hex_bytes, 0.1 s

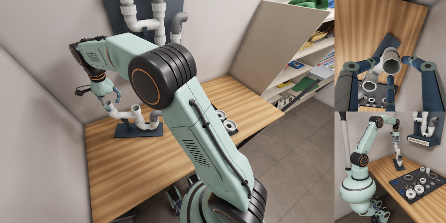R -291 437 407, -5 100 -2, -14 1 99, 55, tips 0 -35 147, 32 18 146, -29 18 146. Base. Camera 708, 0 78 63, 100 0 0

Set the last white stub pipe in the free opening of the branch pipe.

7F17FF77E8008008009DB800800800800800800800800800800800800
